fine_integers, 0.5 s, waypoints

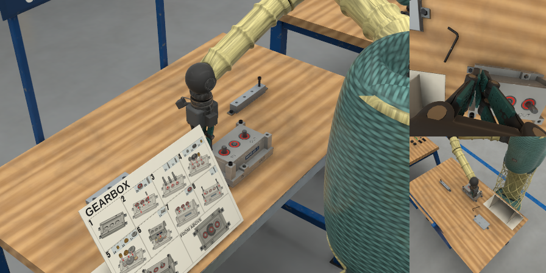R 644 -166 99, 0 0 -100, -29 -96 0, 4. Base. Camera -147 1079 1242, 43 -68 -60, -85 -52 -2
64383,-16557,9860,31046,-4560,-17,361,0,0,0

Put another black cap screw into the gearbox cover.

64479,-16544,9623,25004,-19076,2,0,0,-1,-1
